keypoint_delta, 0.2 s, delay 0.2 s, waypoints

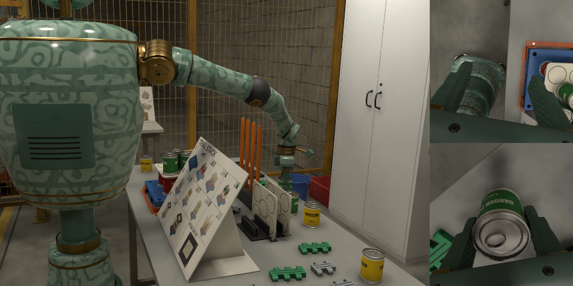R 269 510 1465, 0 100 0, -9 0 -100, 52. L -371 209 1487, -3 98 21, 99 0 14, 66. Base. Camera 563, 0 23 97, 100 -1 0

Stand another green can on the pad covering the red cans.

R498420503498500489501500512 L500500499500501499500500500 B500500500
